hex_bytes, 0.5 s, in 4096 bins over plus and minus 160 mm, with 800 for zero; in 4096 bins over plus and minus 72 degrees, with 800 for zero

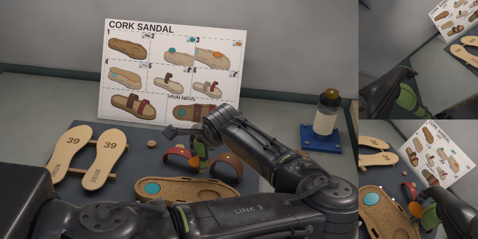R 59 703 797, 0 100 3, -17 -3 99, 34, tips 15 21 124, 24 70 125, 7 70 126, -10 42 58, -22 40 52. L -577 522 788, 0 100 0, -16 0 -99, 96, tips 15 12 123, 21 -106 124, 4 -106 125, -13 -107 122, -28 -104 102. Base. Camera 790, 1 59 81, 100 -1 0

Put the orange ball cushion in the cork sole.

77451E8B38007F39CFCC0800800800800800800800800800800800800800800800800800800800800800000800800800800800800800800800800800800800800800800800800
